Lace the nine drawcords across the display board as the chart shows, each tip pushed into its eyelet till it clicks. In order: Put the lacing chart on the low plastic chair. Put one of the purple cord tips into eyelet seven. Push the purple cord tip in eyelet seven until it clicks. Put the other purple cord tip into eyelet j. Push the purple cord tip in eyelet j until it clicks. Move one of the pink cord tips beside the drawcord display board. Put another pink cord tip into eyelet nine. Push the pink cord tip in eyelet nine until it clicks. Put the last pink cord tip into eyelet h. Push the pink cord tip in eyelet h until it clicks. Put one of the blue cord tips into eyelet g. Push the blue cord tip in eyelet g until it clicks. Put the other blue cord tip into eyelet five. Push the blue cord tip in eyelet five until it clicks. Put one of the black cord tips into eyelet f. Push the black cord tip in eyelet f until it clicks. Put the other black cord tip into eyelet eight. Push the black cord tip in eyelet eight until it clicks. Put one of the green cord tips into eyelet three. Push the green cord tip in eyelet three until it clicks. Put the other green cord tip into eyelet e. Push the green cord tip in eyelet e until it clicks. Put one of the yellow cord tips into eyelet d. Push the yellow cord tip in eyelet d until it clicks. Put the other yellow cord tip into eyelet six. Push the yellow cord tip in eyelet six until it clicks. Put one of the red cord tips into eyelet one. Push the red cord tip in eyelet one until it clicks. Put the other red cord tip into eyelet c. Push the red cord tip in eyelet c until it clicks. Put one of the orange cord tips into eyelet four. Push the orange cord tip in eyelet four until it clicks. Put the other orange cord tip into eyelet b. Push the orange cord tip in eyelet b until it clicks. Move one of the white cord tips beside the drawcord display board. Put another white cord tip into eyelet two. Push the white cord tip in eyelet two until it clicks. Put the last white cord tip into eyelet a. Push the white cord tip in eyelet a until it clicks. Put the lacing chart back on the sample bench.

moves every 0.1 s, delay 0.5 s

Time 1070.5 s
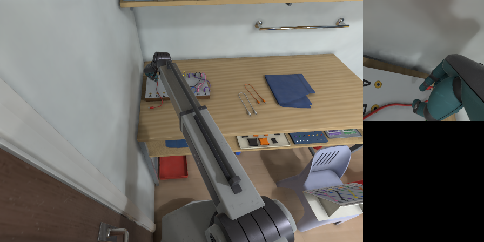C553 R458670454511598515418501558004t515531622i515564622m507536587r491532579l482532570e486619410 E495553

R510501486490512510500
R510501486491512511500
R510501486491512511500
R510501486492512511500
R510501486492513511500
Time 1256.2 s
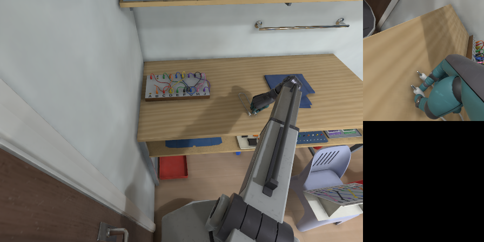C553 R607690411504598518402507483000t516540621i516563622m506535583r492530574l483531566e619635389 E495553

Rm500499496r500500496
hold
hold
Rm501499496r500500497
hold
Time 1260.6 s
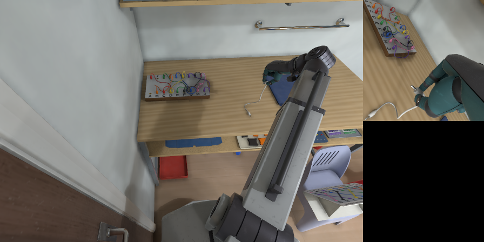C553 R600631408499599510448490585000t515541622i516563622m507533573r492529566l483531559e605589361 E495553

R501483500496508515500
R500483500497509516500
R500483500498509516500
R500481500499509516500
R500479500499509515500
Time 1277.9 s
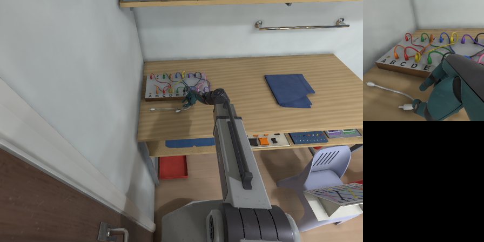C553 R498677417429570487485504599004t515531622i515564623m507536586r491532578l482532570e540639372 E495553

R472512501500501500500
R482517500
R490516499
R495511500
R498506500
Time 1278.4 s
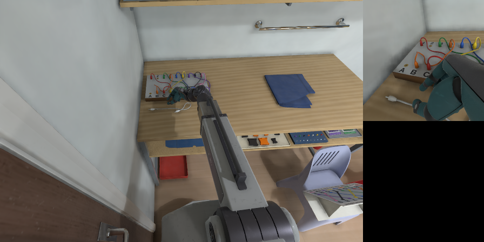C553 R477676418429569488487504599004t515531622i515564623m507536586r491532578l482532570e521638373 E495553

hold
hold
hold
hold
R495502500
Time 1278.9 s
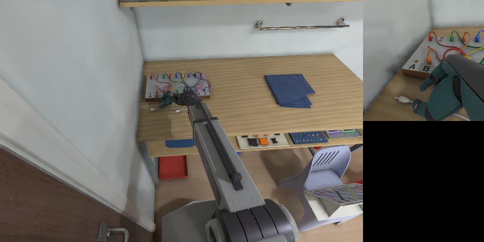C553 R469683418429569488487504599004t515531622i515564623m507536586r491532578l482532570e516644373 E495553

R488505499
R482509499500501500500
R479511499
R482512499
R488512499
R494509500
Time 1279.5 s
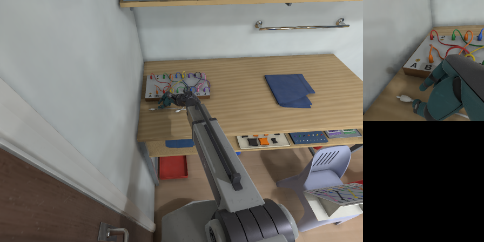C553 R467684418429569488487504599004t515531622i515564623m507536586r491532578l482532570e514645373 E495553

R497505500
R499502500
hold
hold
hold
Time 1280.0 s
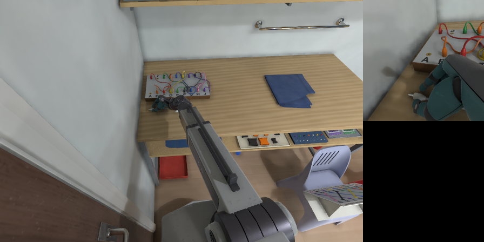C553 R458690417429570489488504599004t515531622i515564623m507536586r491532578l482532570e507650372 E495553

hold
hold
hold
R501501501
hold
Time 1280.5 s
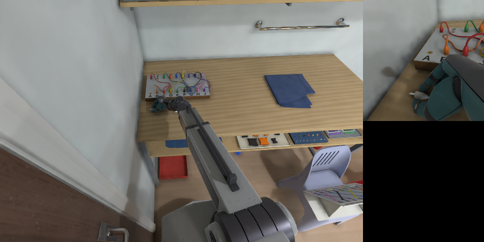C553 R458691417429570489488504599004t515531622i515564623m507536586r491532578l482532570e506650372 E495553

R501501500
R501501500
hold
R500501501t499503500i500496499
Ri501495499
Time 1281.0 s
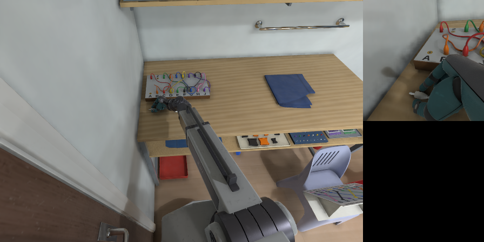C553 R458691417429569489488504599004t515531622i515564623m507536586r491532578l482532570e507650372 E495553

Rt499504500i500497499
Rt499504500i500502500
R501502501t499504500i499504501
R501501501t499504500i499505501
Rt498505500i499508501
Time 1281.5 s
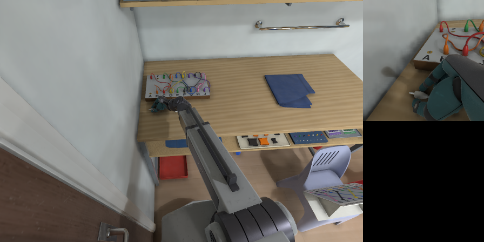C553 R458691417429569489488504599000t516533622i516561622m507536586r491532578l482532570e506651372 E495553

Rt498505500
Rt498505500
R500502501t499505499
Rt499502499i500499500
R500501501t499506497i501493499m500499498r500499498l501500499
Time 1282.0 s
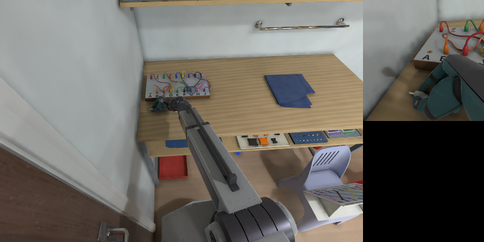C553 R457689416429569490489504599000t517538622i515565623m507536586r491532578l482532570e505649371 E495553

Rt499507497i501491499m500498496r500499496l501499496
Rm500498496l502499496
Rt499505498i500495499m500498496r500499496l501499496
Rt499507498i500494499m500498496r500499496l501499496
Rt500508497m500498496r500499496l501499496
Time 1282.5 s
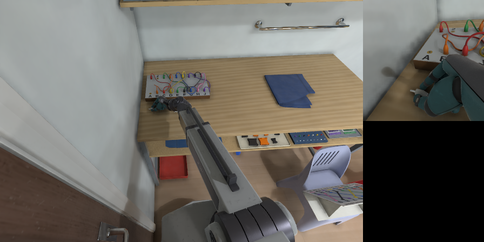C553 R457689416429569490489503599000t516541622i516567623m507536587r491532578l482532570e505649371 E495553

Rm500498496r500499496
Rm500498496r500499496l501500497
hold
Rm501499496r500499496
hold
Rm501499496r500500496l500501499
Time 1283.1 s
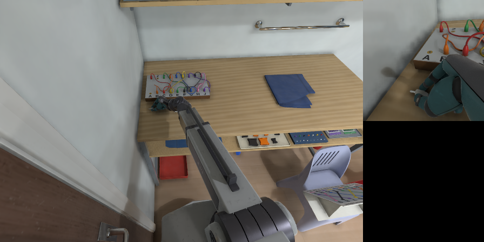C553 R458691417429569489488504599000t516541622i516564622m506535582r492529571l483530562e507651372 E495553

R501500501
R501499501m500499496
R501498501t500506498i501496499m500499496
R501496500t499504499i500498500m500499496r500501500l501500502
R501492500m500499499r500501501l501500504
R501487501r500501502
R504479501501500499500i501496499m500500501l500500504
R508471500501501498500
R515464500502502495500
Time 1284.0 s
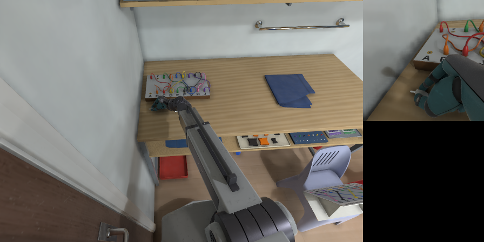C553 R458690417429569489488504599000t516542621i516564623m507534577r492529567l483531559e507650372 E495553

R522458501503503493500
R526455501504503492500
R528456501505503490500t501506498i500496500
R529456501504504490500t501507497i500495499l501500500
R530457501504504490500i500494499m500499499r499499498l501500499
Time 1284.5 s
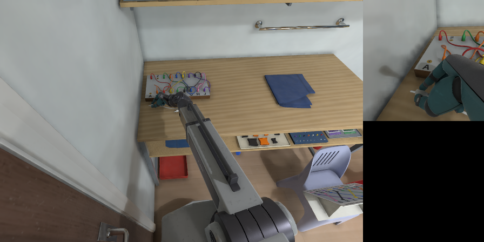C553 R460679417431572491489503599000t516541622i516564622m507534577r492530570l483531562e508638370 E495553

R530457501504504490500t501508497i501493499m500499497r499499496l501500498
R529457501504504490500
R529457501503504491500m500499497l501501499
R528456502503505492500m500499497r500500497
R527455502504505493500
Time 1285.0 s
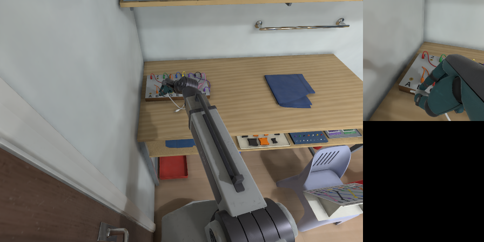C553 R476655417444583501496496600000t516542622i515564622m507534577r492530570l483531562e515614365 E495553

R526455501503505495500
R524454501503505498500
R522453502503505501500
R518453501504505505500
R513454501504505510500
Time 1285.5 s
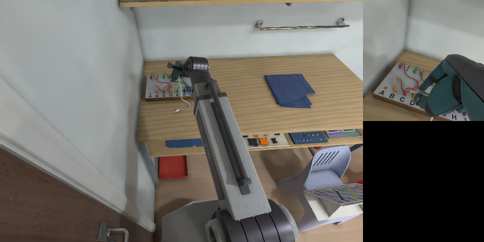C553 R492631418460591511504489599000t516542622i516564622m507533574r492529567l483531559e520593360 E495553

R508458501504504513500
R502463500505503515500
R496466500505502516500
R490469500505502515500
R484475500504502512500
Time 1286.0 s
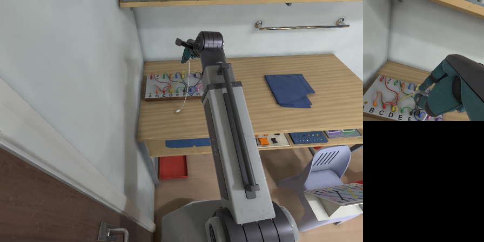C553 R503605418459589521514483598000t516542622i516564622m507533573r492529566l483531559e527575357 E495553

R478483500503501509500
R475490500502501505500t501507497i500496499l501500500
R475495499501500502500i500495499
R474499499t501505498i500497499m500500501r499500500l501500502
R473500500500500501500m500500502r500500501l501500503
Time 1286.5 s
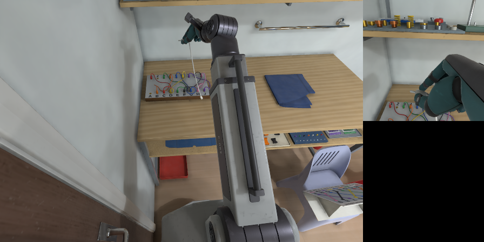C553 R501585418439573531524480595000t516542622i516564622m507533573r492529566l483531559e529568354 E495553

R474500500t500504499m500500503r500500502l501500504
R476500499m500500503r500500502
R478500500
R481500500
R485500500
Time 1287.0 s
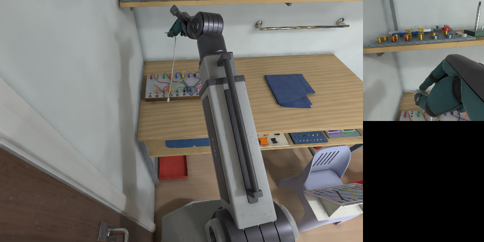C553 R486581417435568534527479594000t517542621i515565622m507533574r492529567l483531559e518567353 E495553

R490500501
R495500501
hold
hold
R501500501
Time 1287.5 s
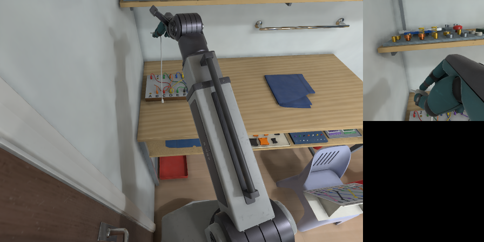C553 R473581417435568534527479594000t516541622i515564622m507533576r492529570l483531562e508567353 E495553

hold
hold
R501507501
R502515501
R502523501
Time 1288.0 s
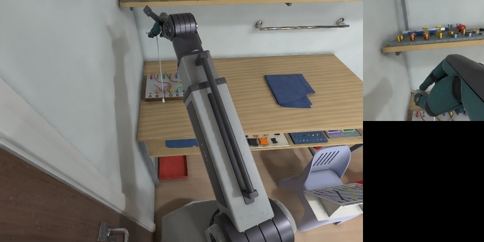C553 R471581417435568534527479594000t516541622i515564622m507533576r492529570l483531562e507567353 E495553

R504529502
R510538502
R519542502
R530538503
R539531505
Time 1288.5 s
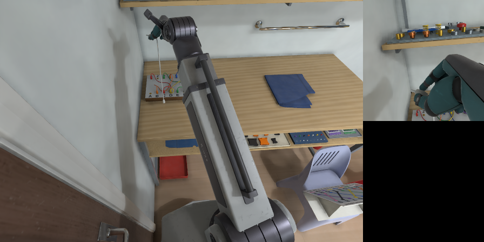C553 R471585417435568534527479594000t516541622i515564622m507533576r492529570l483531562e507572352 E495553

R545524508t500506498
R548521512t500507497i501495500r500500499
R548521513t500508497m500500501r500500498l501500500
R547523511i501493499m500500499r500500497l501500499
R547525509m500500498r500500496l501500498
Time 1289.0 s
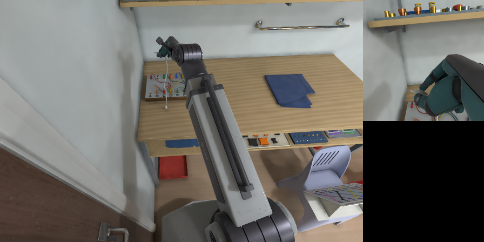C553 R481605418434568534527479594000t516541622i515564622m507533576r492529570l483531562e518589352 E495553

R547526507
R546527504t500508497m500499498r499500497
R545529502
R544530500499501499500
R543531498
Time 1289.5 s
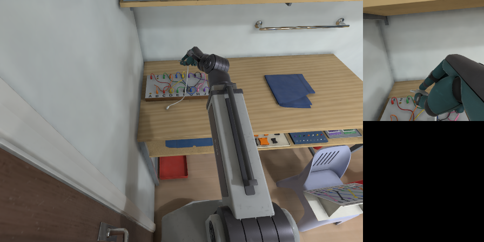C553 R506618423434567533526479594000t517543622i516565623m506533575r492529569l483530561e538599356 E495553

R541532497
R536534498499500500500
R523537501
R506538504
R483532508
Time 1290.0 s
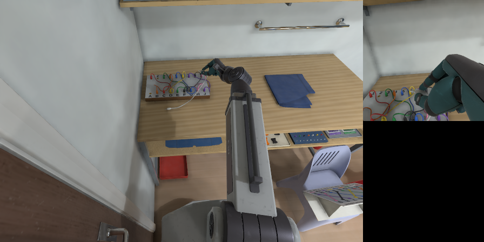C553 R531634424434568533527479594000t516543622i516564623m506533574r492529567l483530560e557611356 E495553

R463525510
R453519511
R451516511
R451515511
R452514511
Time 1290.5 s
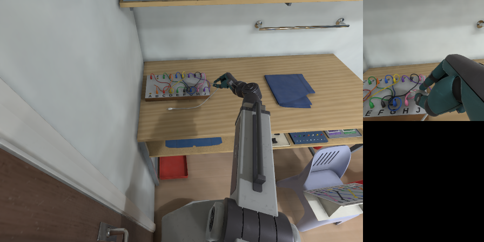C553 R542653424434567533527480594000t516543622i516564623m506533573r492529567l483530560e563626357 E495553

R453515512499500500500
R453517511
R457519510
R463521509
R474522507
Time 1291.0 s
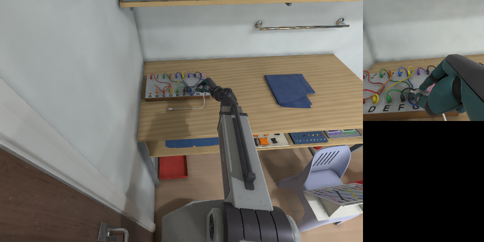C553 R516663430434568533527480594000t516543622i516564623m506533573r492529567l483530560e542634363 E495553

R485521504
R494517501t501507497i501494499r500500498
R500511501t500504498i500496499m500500501r500500499l501501501
R501506501m500500503r500500501l501501503
Rr500500502
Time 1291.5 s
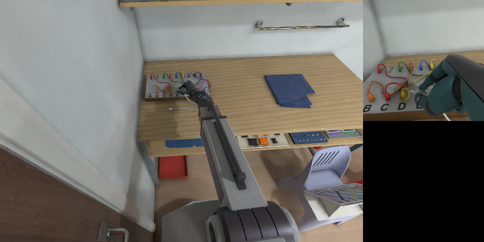C553 R493674435435568532526481595000t516543622i516564623m506533573r492529567l483530560e524643369 E495553

Rm500500503l501500503
R501500500
R501501500
R501504501
R501508501
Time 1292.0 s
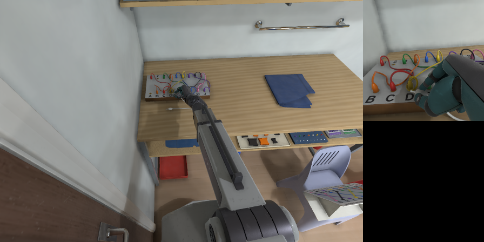C553 R490681435434568532527481595000t516542621i515565622m506533575r492529568l483531560e523647369 E495553

R501508501500501501500
R501507501
R501507501500500500500
R501506502i500497500m500501503r499500500l501501502
hold
R500503501t498503499r499500501
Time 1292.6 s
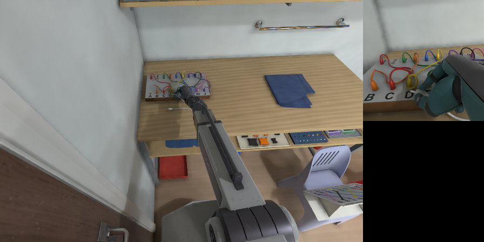C553 R491683435434568532527481594000t516542621i515565622m506533576r492529569l483531562e523649369 E495553

hold
hold
R500501501t498507497i501491498r500500499
R500500501t499511495i502487497m500499498r500500496l501500498
R500499501i502486497m501499496r500499496l501500497
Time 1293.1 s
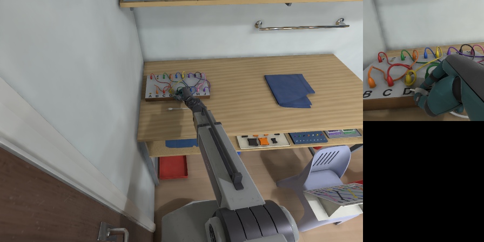C553 R490683434435568534528480594000t518542621i515566623m506534578r492530570l483531563e521650368 E495553

R500496501t500512495r500499496l501500496
R500491501t499508497i501492498m501499496r500499496l501500497
R501485501t499505498i501495499r500500497l501500499
R500477501499499499500m500500499r500501498l501500501
R499469502m500500501r500501500l501500503
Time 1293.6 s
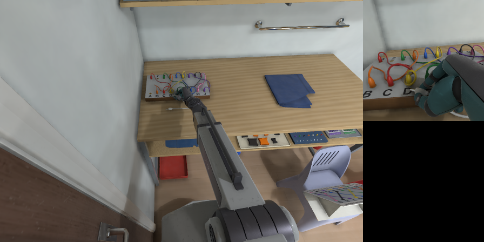C553 R491685436434568533527481594000t517542621i515565622m506533576r492529569l483531561e523651370 E495553

R498460504499497498500m500500502
R497453506499496496500t501507498i501493499
R496449507498495494500t501508497i501492499m500499500r500500498l500500501
R495448508498494494500t501509496i501490498m500500498r500500497l500500499
R494452510497493492500t501511496i501489498m500499497r500500496l500500498
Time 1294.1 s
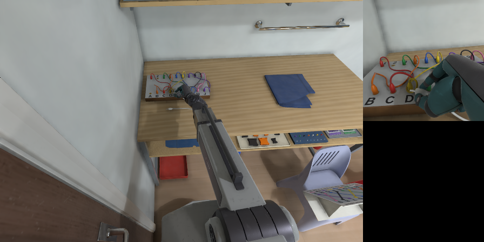C553 R490676436435569532526481595000t516542621i516565622m507533574r492529567l483531559e522642370 E495553

R493458512497492490500t501512495i501488497m500500496l501500498
R491468513498491489500r500500497
R490476513498490488500l501500499
R491482513498490488500t501511496i502490498
R492487513499490489500t501507497i501494499
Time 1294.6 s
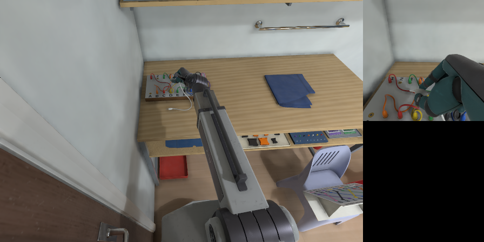C553 R488650439440576524516482597000t516542621i516564623m507533574r492529567l483531559e521616377 E495553

R491491513500490489500t500506498i500495499m500500502r499500500l501500502
R491493513500490488500t500505498i500494499m500500503r499500502l501500504
R491495513500490487500m500500504
R490496513501489487500m500500504r499500502l501500504
R490498512502489488500
